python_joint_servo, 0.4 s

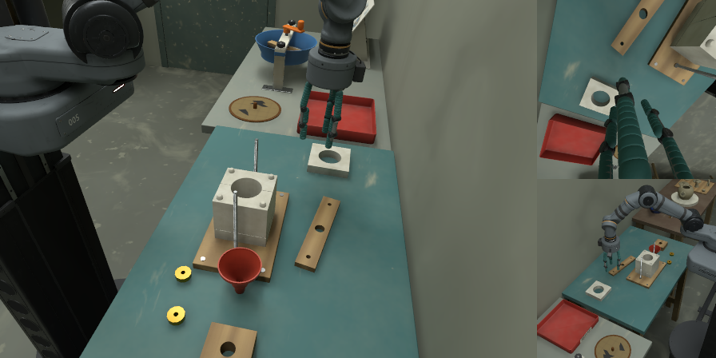R joints -12 -29 51 85 -14 52 41, 539 309 150, -1 -1 -100, -24 -97 1, 62. Torso joints 860. Base. Camera 612 -463 628, -19 75 -63, 96 28 5
arm.servo_j([-0.204, -0.501, 0.894, 1.488, -0.238, 0.902, 0.713])
arm.gripper.move(0.062)
torso.move(0.860)
base.move(0.000, 0.000, 0.000)

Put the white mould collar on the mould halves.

arm.servo_j([-0.300, -0.405, 1.185, 1.139, -0.249, 0.950, 0.437])
